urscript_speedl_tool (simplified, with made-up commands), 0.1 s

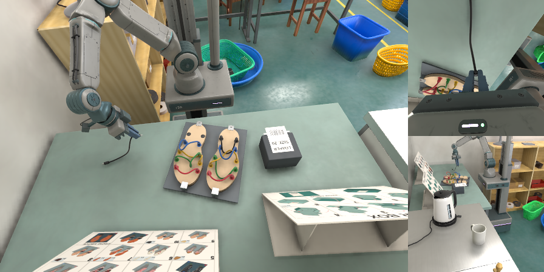R -310 600 438, 31 94 12, -39 1 92, 9. Camera 1516, -6 82 57, 100 8 0

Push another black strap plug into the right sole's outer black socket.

speedl(in_tool([-0.122, 0.009, -0.001, 0.05, 1.02, 0.09]), a=5)
rq_move(255)
